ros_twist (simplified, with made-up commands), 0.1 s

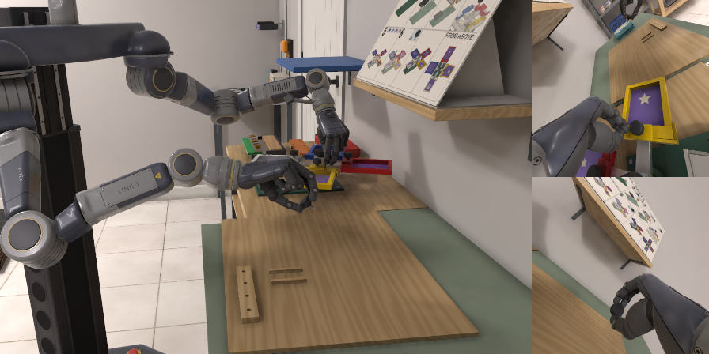R 630 37 163, 63 29 -72, 56 47 68, 18, tips 15 29 124, 24 62 125, 7 61 125, -10 43 56, -22 42 51. L 467 498 106, 1 -1 -100, -76 65 -1, 0, tips 12 -49 120, 23 -49 123, 7 -55 127, -10 -43 56, -22 -42 51. Base. Camera 1068 -809 517, -50 81 -31, 85 52 -2

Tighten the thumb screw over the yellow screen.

right_twist: {linear: {x: 0.000, y: 0.000, z: 0.000}, angular: {x: 0.00, y: 0.00, z: 0.00}}
right_gripper: {position: 0.003}
right_thumb: {thumb_x: 0.000, thumb_y: 0.000, thumb_z: 0.000}
right_index: {index_x: 0.000, index_y: 0.000, index_z: 0.000}
right_middle: {middle_x: 0.000, middle_y: 0.000, middle_z: 0.000}
right_ring: {ring_x: 0.000, ring_y: 0.000, ring_z: 0.000}
right_little: {little_x: 0.000, little_y: 0.000, little_z: 0.000}
left_twist: {linear: {x: 0.000, y: 0.000, z: 0.000}, angular: {x: 0.00, y: 0.00, z: 0.00}}
left_gripper: {position: 0.000}
left_thumb: {thumb_x: 0.000, thumb_y: 0.000, thumb_z: 0.000}
left_index: {index_x: 0.000, index_y: 0.000, index_z: 0.000}
left_middle: {middle_x: 0.000, middle_y: 0.000, middle_z: 0.000}
left_ring: {ring_x: 0.000, ring_y: 0.000, ring_z: 0.000}
left_little: {little_x: 0.000, little_y: 0.000, little_z: 0.000}
cmd_vel: {linear: {x: 0.000, y: 0.000}, angular: {z: 0.00}}
